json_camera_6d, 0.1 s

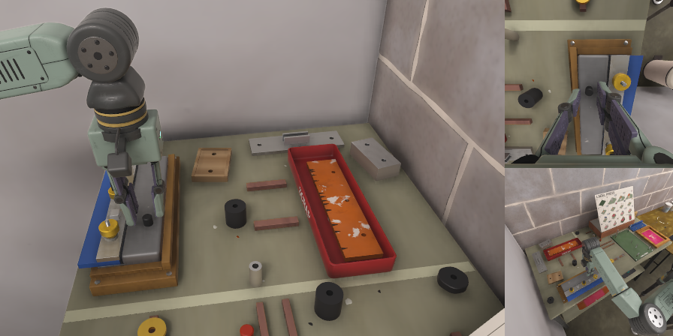R -162 57 614, 3 81 59, -99 10 -8, 28. Base. Camera 484, -3 -81 -59
{"arm": {"position": [-0.162, 0.057, 0.614], "rotation": [0.122, 0.581, -0.805, -0.992, 0.095, -0.082], "gripper": 0.028}, "base": [0.000, 0.000, 0.000]}

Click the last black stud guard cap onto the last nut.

{"arm": {"position": [-0.162, 0.065, 0.619], "rotation": [0.122, 0.581, -0.805, -0.992, 0.095, -0.082], "gripper": 0.028}, "base": [0.000, 0.000, 0.000]}
